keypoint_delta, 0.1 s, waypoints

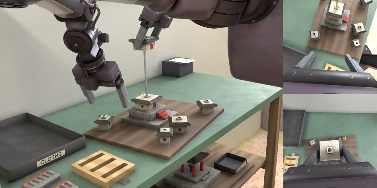R 4 161 1019, -41 86 29, 56 0 83, 71. L -105 283 829, 18 91 39, 91 0 -42, 94. Base. Camera 1249, -2 31 95, 100 5 0

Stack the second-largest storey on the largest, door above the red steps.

R500561501504500502496501493 L500500500500500500500500501 B500500500
